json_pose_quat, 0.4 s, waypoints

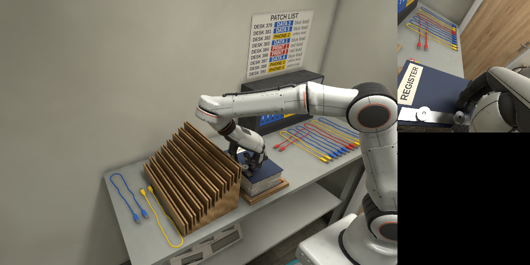R 446 233 124, -1 -2 -100, -37 -93 3, 33, tips 21 39 177, 34 93 178, 9 94 178, -14 57 94, -30 55 85. Base. Camera -99 695 705, 76 -37 -53, -45 -89 -1
{"arm": {"position": [0.446, 0.233, 0.124], "rotation": [0.013, 0.982, -0.189, -0.005], "gripper": 0.033, "thumb": [0.021, 0.039, 0.177], "index": [0.034, 0.093, 0.178], "middle": [0.009, 0.094, 0.178], "ring": [-0.014, 0.057, 0.094], "little": [-0.030, 0.055, 0.085]}, "base": [0.000, 0.000, 0.000]}

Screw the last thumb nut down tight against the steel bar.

{"arm": {"position": [0.444, 0.232, 0.125], "rotation": [0.017, 0.968, 0.251, 0.004], "gripper": 0.034, "thumb": [0.021, 0.038, 0.177], "little": [-0.030, 0.055, 0.084]}}
